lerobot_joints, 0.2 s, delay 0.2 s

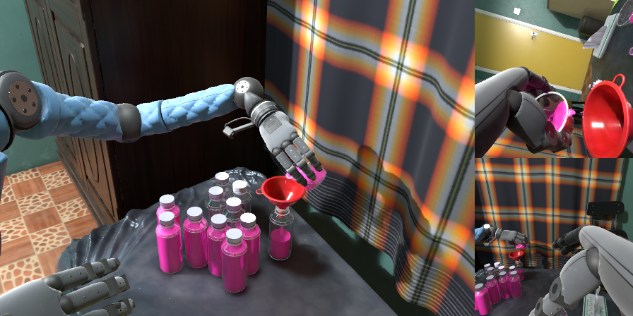R joints 61 47 -17 144 -104 61 -126, 484 -79 390, -8 75 -66, 84 41 36, 96, tips 17 -13 122, 29 106 123, 6 107 125, -18 107 121. L joints 45 55 3 86 104 -62 -91, 696 443 242, 68 -10 -73, -24 90 -35, 53, tips 17 -11 123, 26 -78 124, 6 -83 125, -15 -76 121. Torso joints 50. Camera 747 -378 791, -19 82 -53, 97 23 0
{"right_j1.pos": 60.8, "right_j2.pos": 47.2, "right_j3.pos": -17.5, "right_j4.pos": 144.4, "right_j5.pos": -103.7, "right_j6.pos": 61.1, "right_j7.pos": -125.9, "right_grip.pos": 100, "right_thumb_x.pos": 16.9, "right_thumb_y.pos": -12.6, "right_thumb_z.pos": 122.0, "right_index_x.pos": 29.1, "right_index_y.pos": 106.0, "right_index_z.pos": 123.5, "right_middle_x.pos": 5.6, "right_middle_y.pos": 106.9, "right_middle_z.pos": 124.6, "right_ring_x.pos": -18.0, "right_ring_y.pos": 106.8, "right_ring_z.pos": 121.1, "left_j1.pos": 44.6, "left_j2.pos": 55.0, "left_j3.pos": 2.8, "left_j4.pos": 86.1, "left_j5.pos": 103.9, "left_j6.pos": -62.2, "left_j7.pos": -90.7, "left_grip.pos": 55, "left_thumb_x.pos": 17.2, "left_thumb_y.pos": -10.7, "left_thumb_z.pos": 123.5, "left_index_x.pos": 26.4, "left_index_y.pos": -78.2, "left_index_z.pos": 124.5, "left_middle_x.pos": 5.6, "left_middle_y.pos": -82.5, "left_middle_z.pos": 124.5, "left_ring_x.pos": -15.2, "left_ring_y.pos": -76.1, "left_ring_z.pos": 120.7, "t1.pos": 49.6}

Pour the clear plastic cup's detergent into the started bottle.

{"right_j1.pos": 60.7, "right_j2.pos": 47.2, "right_j3.pos": -17.5, "right_j4.pos": 144.4, "right_j5.pos": -103.7, "right_j6.pos": 61.1, "right_j7.pos": -125.9, "right_grip.pos": 100, "right_thumb_x.pos": 16.8, "right_thumb_y.pos": -12.6, "right_thumb_z.pos": 122.0, "right_index_x.pos": 29.1, "right_index_y.pos": 105.9, "right_index_z.pos": 123.5, "right_middle_x.pos": 5.6, "right_middle_y.pos": 106.9, "right_middle_z.pos": 124.6, "right_ring_x.pos": -18.0, "right_ring_y.pos": 106.8, "right_ring_z.pos": 121.1, "left_j1.pos": 41.8, "left_j2.pos": 51.6, "left_j3.pos": 7.3, "left_j4.pos": 84.8, "left_j5.pos": 108.2, "left_j6.pos": -63.8, "left_j7.pos": -101.5, "left_grip.pos": 40, "left_thumb_x.pos": 18.3, "left_thumb_y.pos": -31.6, "left_thumb_z.pos": 120.7, "left_index_x.pos": 25.6, "left_index_y.pos": -66.4, "left_index_z.pos": 122.7, "left_middle_x.pos": 5.6, "left_middle_y.pos": -74.3, "left_middle_z.pos": 123.4, "left_ring_x.pos": -15.4, "left_ring_y.pos": -74.5, "left_ring_z.pos": 120.6, "t1.pos": 49.6}
